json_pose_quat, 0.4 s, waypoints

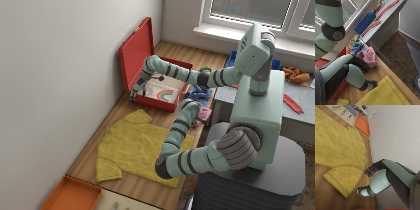R 594 -226 109, -1 0 -100, 50 87 0, 42, tips 13 12 105, 18 66 105, 4 67 105. L 275 -145 112, -1 0 -100, 0 100 0, 34, tips 13 -16 104, 18 -62 105, 4 -63 105. Base. Camera 127 922 1171, 22 -71 -67, -94 -34 4
{"right": {"position": [0.594, -0.226, 0.109], "rotation": [0.004, -0.258, -0.966, 0.000], "gripper": 0.042, "thumb": [0.013, 0.012, 0.105], "index": [0.018, 0.066, 0.105], "middle": [0.004, 0.067, 0.105]}, "left": {"position": [0.275, -0.145, 0.112], "rotation": [0.003, 0.001, -1.000, -0.002], "gripper": 0.034, "thumb": [0.013, -0.016, 0.104], "index": [0.018, -0.062, 0.105], "middle": [0.004, -0.063, 0.105]}, "base": [0.000, 0.000, 0.000]}

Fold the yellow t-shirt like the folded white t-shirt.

{"right": {"position": [0.594, -0.225, 0.043], "rotation": [0.000, -0.258, -0.966, 0.000], "gripper": 0.043, "index": [0.018, 0.066, 0.106]}, "left": {"position": [0.275, -0.145, 0.043], "rotation": [-0.002, 0.001, -1.000, -0.003]}}
